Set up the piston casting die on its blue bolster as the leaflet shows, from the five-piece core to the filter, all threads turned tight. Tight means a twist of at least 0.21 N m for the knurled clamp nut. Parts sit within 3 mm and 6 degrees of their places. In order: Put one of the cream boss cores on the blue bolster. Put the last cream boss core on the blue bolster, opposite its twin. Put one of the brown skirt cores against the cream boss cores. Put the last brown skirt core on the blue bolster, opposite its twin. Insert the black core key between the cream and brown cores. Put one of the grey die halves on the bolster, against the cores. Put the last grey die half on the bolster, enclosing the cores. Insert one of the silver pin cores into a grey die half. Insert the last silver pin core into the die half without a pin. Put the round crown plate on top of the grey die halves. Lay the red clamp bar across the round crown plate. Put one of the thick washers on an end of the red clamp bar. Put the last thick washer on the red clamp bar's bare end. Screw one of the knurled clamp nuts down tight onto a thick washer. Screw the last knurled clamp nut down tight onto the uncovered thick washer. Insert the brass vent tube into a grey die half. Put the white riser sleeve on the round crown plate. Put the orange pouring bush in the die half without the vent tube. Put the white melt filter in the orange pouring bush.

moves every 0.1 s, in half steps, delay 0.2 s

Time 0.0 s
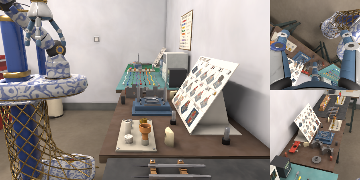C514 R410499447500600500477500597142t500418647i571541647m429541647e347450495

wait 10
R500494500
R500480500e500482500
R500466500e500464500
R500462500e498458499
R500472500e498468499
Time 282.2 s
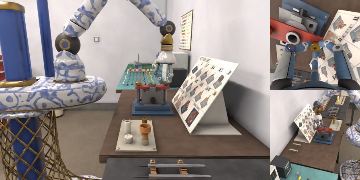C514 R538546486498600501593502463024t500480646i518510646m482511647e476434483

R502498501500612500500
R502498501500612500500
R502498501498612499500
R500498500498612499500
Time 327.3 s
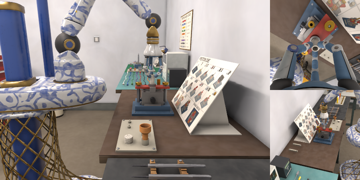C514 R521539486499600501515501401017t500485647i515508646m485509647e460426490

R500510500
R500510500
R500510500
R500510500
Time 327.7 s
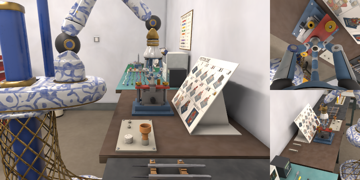C514 R521541486499600501515501401017t500485647i515508646m485508647e461426491

R500508500
hold
R500502500
hold
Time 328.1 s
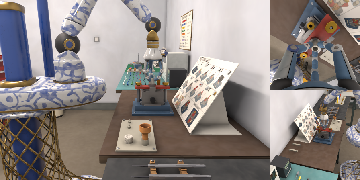C514 R522543486499600501515501401017t500485647i514508646m485508646e462427491

hold
R500500500
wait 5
Rt500506497i493495496m508495496
Rt500502499i498499499m502498499
Rt500499500i501500500m499500500
Rt500499500i501501500m499501500
Rt500498500i501501500m498501500
Rt500498500i502501500m498501500
Rt500494500i504503500m496502500
Ri504502500m497502500
Ri502501500
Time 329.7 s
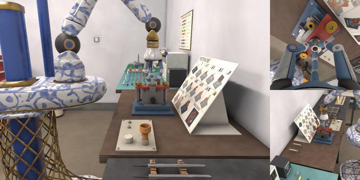C514 R522543486499600501515501401023t500481647i517510646m482510647e462427491

hold
hold
hold
R498480499t500497500i503502501m498502500
R500462497t500492500i507504501m493504500
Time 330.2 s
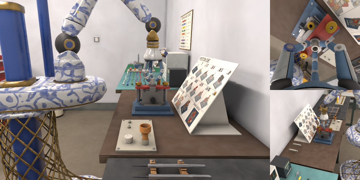C514 R522543486499600501515501401030t500477647i520512646m479512647e462427491

R498452487i507504500m494504500
R497454473500502500500
R493476447500508500500
R489502424500514500500
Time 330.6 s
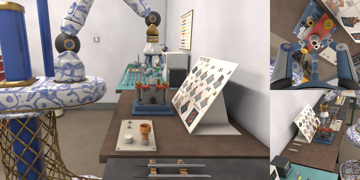C514 R521534484499600501515501401045t500469647i526515647m474515647e456424489

R488520404502520501500
R487524393499528502500
R485526389499532502500
R485526389500532500500
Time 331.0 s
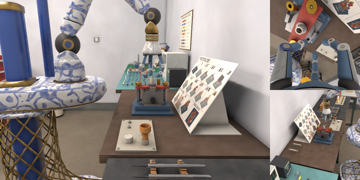C514 R519536465499600502500502400046t500469647i527516646m473516647e459424484

R485526389498534499500
R485526389497534500500
R485526389499532502500
R485526389500532500500
